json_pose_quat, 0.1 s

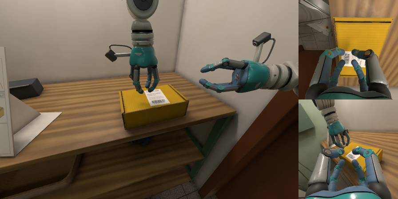R 477 -74 1040, 13 99 -10, 44 -15 -89, 31, tips 0 -22 123, 22 0 123, 0 22 123, -22 0 123. L 459 107 991, 0 0 -100, 24 97 0, 27, tips 0 20 123, 20 0 123, 0 -20 123, -20 0 123. Base. Head 13 33. Camera 163 21 1142, 82 19 -55, 23 -97 0
{"right": {"position": [0.477, -0.074, 1.040], "rotation": [0.641, -0.730, -0.126, -0.197], "gripper": 0.031, "thumb": [0.000, -0.022, 0.123], "index": [0.022, 0.000, 0.123], "middle": [0.000, 0.022, 0.123], "ring": [-0.022, 0.000, 0.123]}, "left": {"position": [0.459, 0.107, 0.991], "rotation": [0.002, 0.119, 0.993, -0.002], "gripper": 0.027, "thumb": [0.000, 0.020, 0.123], "index": [0.020, 0.000, 0.123], "middle": [0.000, -0.020, 0.123], "ring": [-0.020, 0.000, 0.123]}, "base": [0.000, 0.000, 0.000], "head": [0.232, 0.575]}

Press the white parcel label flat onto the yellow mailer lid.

{"left": {"position": [0.436, 0.137, 1.012], "rotation": [0.000, 0.119, 0.993, -0.001], "thumb": [0.000, 0.020, 0.124], "ring": [-0.021, 0.000, 0.123]}}
